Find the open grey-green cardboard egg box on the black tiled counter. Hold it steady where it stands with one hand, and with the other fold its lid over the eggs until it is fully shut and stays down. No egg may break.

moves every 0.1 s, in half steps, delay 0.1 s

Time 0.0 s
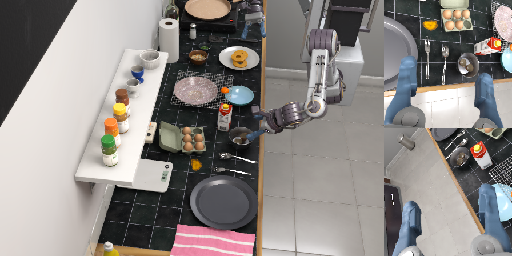C543 R563766671491555417414537534072e619741755 L553778551444572541536476590072e601705569

hold
B502501505
B509503517
B517506533
B525509549
B531512561
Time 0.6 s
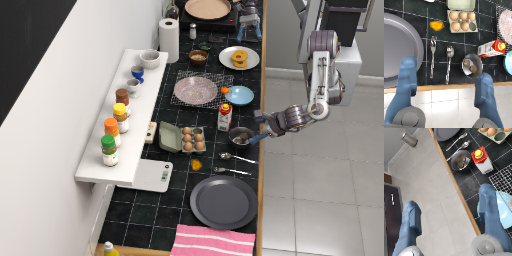C543 R557766665496555417412537529072e610741753 L554778544441572538530476592072e601704567

B535514569
B536515571
B534515569
B531513562
B526510552
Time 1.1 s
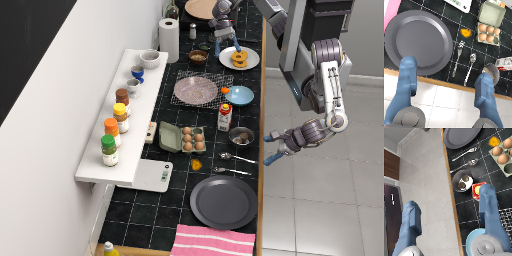C543 R535766638517555418407537506072e566741737 L562778520434572522507476597072e602704554

B519507538
B510504521
hold
hold
hold
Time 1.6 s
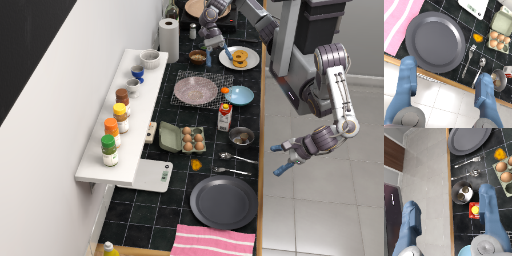C543 R528766626524555420407537498072e546741725 L566778512432572516498476597072e604705548

hold
hold
R485516496501498502500 L484508523496504502484
R470536492502498504500 L466518546494510501500
R450558487503496507500 L444532576490516502500
R439570486506496508500 L432540592488520503500
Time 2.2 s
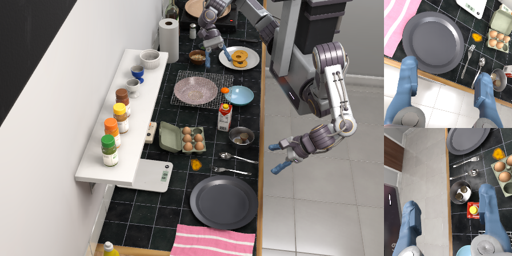C543 R526768626524556421407537497072e545741724 L564779515432572516500478598067e601704550

R431578483509496511500 L426546604487524506500
R426580483512496512500 L424548607489526505500e431516547
R426582481515494513500 L424550607489528505500e428524544
R426580481517494512500 L424552607492528506500e428530544
R426580481519494513500 L425554606493530508500e441528534
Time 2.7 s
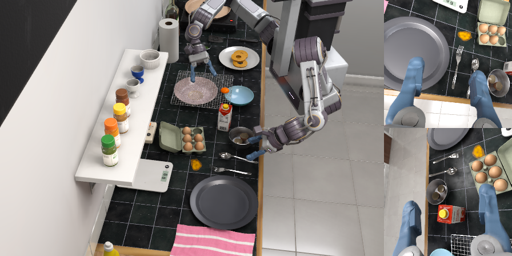C543 R512785622523563426405530496072e536739714 L548789536433571521518487598056e587707560

R425580479522496514500 L427556606494530507500e450530525
R424578477523494516500 L427560606494530507500e448534521
R421576477524494515500 L426564604495532509500e450536510
R421574477526494514500 L429570600496532511500e444546503
R420572475527494516500 L432574597496532511500e446552487
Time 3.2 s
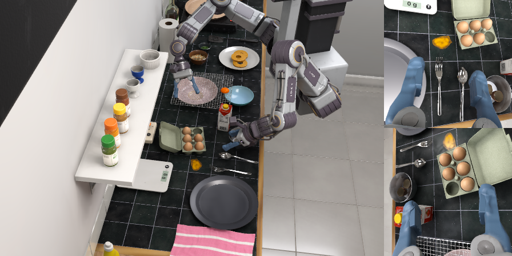C543 R495802618520575438403522495072e526740695 L532802559436570532539493592056e575714566

R417570472529494515500 L438584590499532512500e438568484
R417566472529494515500 L444592580499532512500
R428554471528494514500 L460590558500528511500
R443540476523494512500 L475578538500522509500
R466522483515496509500 L490550516501514506500
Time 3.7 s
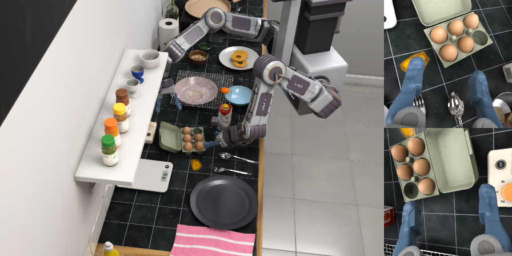C543 R478817613515588456401514493072e522747669 L519821577441566546560498580056e561729564

L496524506
L498506501
hold
hold
R503526488 L494528505
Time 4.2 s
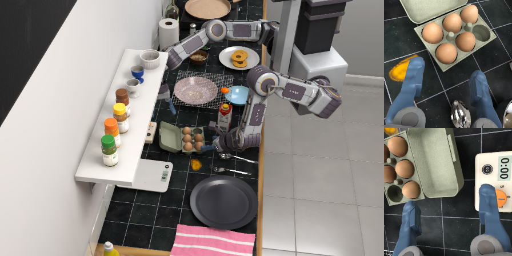C543 R474819611513592462401511492072e522752661 L518827580442564550565500576056e558736561

R507554477 L485554511
R514576467 L476574520
R514576467 L470572525
R514564472 L469558527
R511550480 L473542523
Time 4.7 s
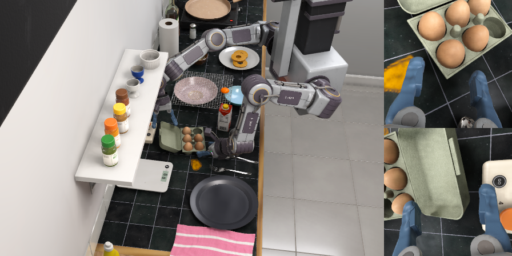C543 R476831605513592462401511492072e522760657 L514839583442564550565500576056e554745561

R506530489 L482522515
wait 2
L500500500
hold
L500500500500498500480
hold
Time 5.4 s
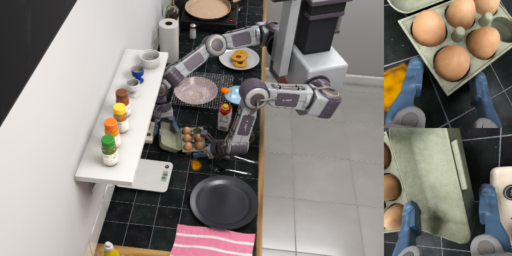C543 R477837603513592462401511492072e523764654 L511843586442564550565500576056e553750562

hold
hold
hold
L500500500500500500494
hold
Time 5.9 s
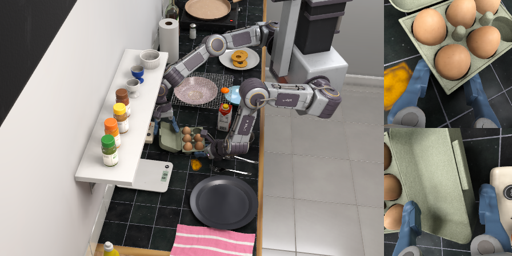C543 R477837603513592462401511492072e523764654 L511843586442564550565500576038e553750562

L500500500500500500490
R502500499
R506498499 L500500500500500500504
R511492500 L498500501
R515478500
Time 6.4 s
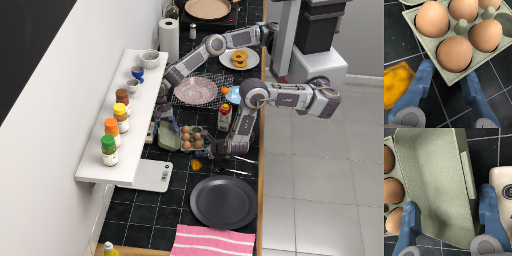C543 R477836603512592462401510492072e523764655 L511843585442565549565500576032e553750562

R516462501
R523450503 L500500500500500500497
R532442503
R544438504501500502500
R556438503500500504500
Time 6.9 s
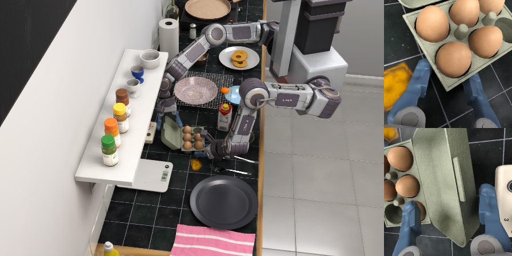C543 R481828604512592462401510492072e522754660 L511843586442564550565500576037e553750562

R569448506499500507500
R579460506499500512500
R585480503502502514500
R585498499503506516500
R579520495507508516500
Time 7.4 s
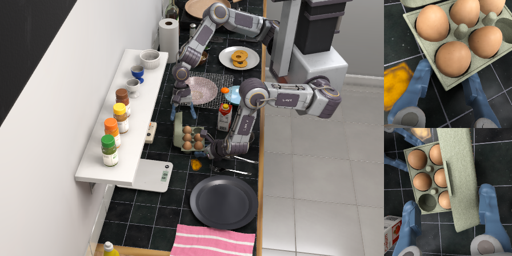C543 R496818604505592462400503493072e524739671 L511843586442564550565500576036e553750562

R571538492507510516500
R555552490510510517500
R542558490509510516500
R530552493507506510500
R521540497
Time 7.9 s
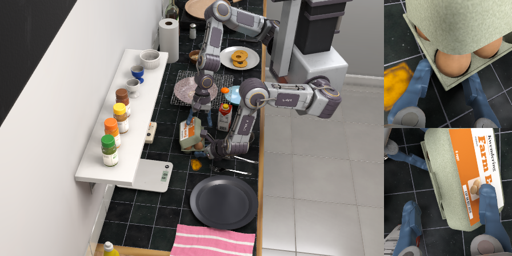C543 R510826603491594467400490500072e526737667 L511843586442565550565500576036e553750562

R511524500
R504512500501500502500
hold
R503504501
hold
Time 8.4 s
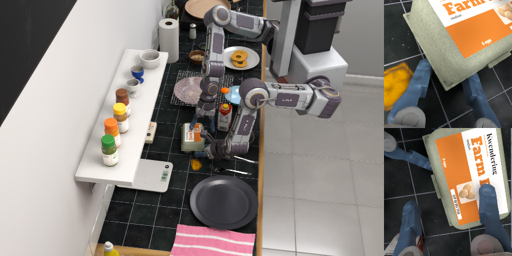C543 R513831602487594469401487501072e525740664 L511843585442565550565500576036e553750562

R503500501 L500500500500500500536
R503486503
R502468505
R501442506
R501426508
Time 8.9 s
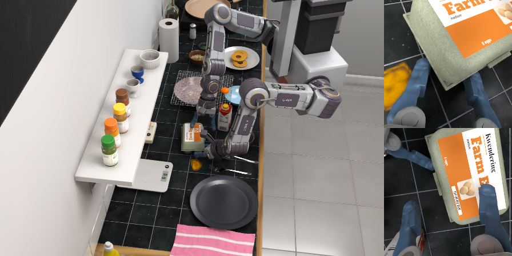C543 R513828603487594469401487501072e526738665 L511843585442564550565500576045e553750562

R503420507
R503424507
R502434505
R502448505 L502498499
R502468504 L511486491
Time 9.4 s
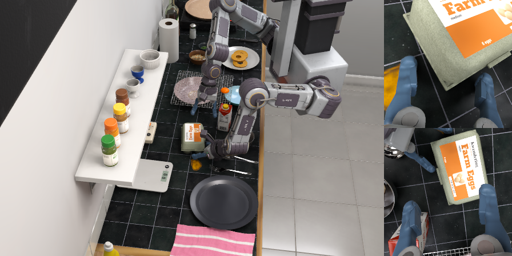C543 R514812604488594469401487501072e530728671 L511843586442564550565500576072e553750562

L524472480
L539450465
L549432458
L551422457
L547426463
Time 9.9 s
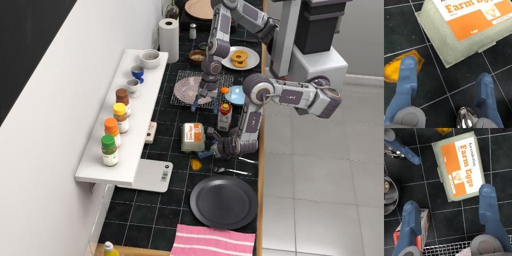C543 R514809605488594469401487501072e532726672 L518834579442565549565500576072e555743559

L531450477
L515476489
hold
hold
hold
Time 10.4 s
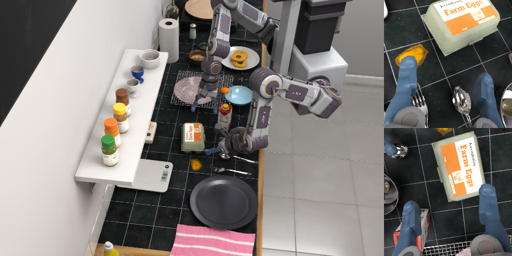C543 R514809605488594469401487501072e532726672 L523826575442565549565500576072e560734556

hold
hold
hold
hold
hold
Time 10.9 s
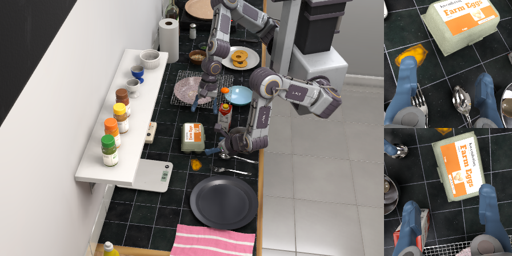C543 R514809605488594469401487501072e532726672 L523826575442565550565500576072e560734556

hold
hold
hold
hold
hold
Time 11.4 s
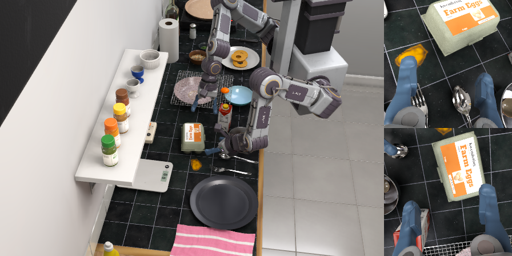C543 R514809605488594469401487501072e532726672 L523826575442565550565500576072e560734556

done
